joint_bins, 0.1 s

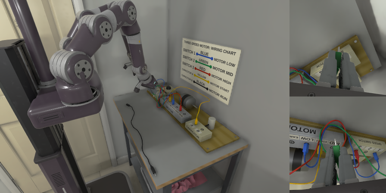R joints -34 52 10 107 8 -21 -4, 469 72 151, 46 25 -85, -49 87 -1, 11. L joints 14 41 24 100 -70 1 14, 471 294 145, 24 8 -97, 65 73 22, 11. Torso joints 877. Base. Camera 97 -730 610, 31 82 -49, 92 -39 -6

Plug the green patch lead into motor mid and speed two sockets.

127 139 125 121 133 111 127 1 130 134 126 123 135 112 135 0 127 128 128 128
